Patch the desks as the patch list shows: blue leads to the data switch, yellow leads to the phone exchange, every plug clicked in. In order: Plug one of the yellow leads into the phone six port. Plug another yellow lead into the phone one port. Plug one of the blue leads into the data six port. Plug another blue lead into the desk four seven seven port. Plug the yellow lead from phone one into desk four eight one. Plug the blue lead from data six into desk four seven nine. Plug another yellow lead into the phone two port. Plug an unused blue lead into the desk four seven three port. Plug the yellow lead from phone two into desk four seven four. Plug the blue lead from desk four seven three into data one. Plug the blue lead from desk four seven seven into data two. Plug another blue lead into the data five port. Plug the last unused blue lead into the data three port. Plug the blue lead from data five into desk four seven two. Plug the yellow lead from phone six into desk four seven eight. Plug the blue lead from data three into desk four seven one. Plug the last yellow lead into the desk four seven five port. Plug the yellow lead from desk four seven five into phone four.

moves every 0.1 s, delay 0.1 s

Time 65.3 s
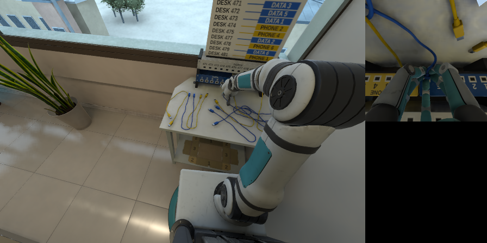C554 R577636414515574566455446571017t500491645i513498644m509513646r485520646l490498648e555534287

hold
hold
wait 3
R501499503
R503499507
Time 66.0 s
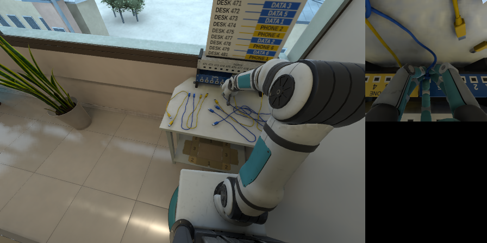C554 R578636414515573566455445571018t500490645i514498644m509513646r485520646l490497648e555535288

R503500509
R503499509
R502498508
R503498507501500500500
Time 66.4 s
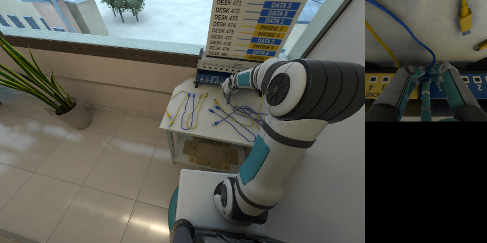C554 R579636418515573566455445571018t500490645i514498644m509513646r485520646l490497648e556536291

R503500506502500500500
R502499506504500499500
R502499506505500499500t500511493i486503491m489485489r510487492l520506486
R502498506505500499500t500513492i483504490m487484488r510486491l522507484
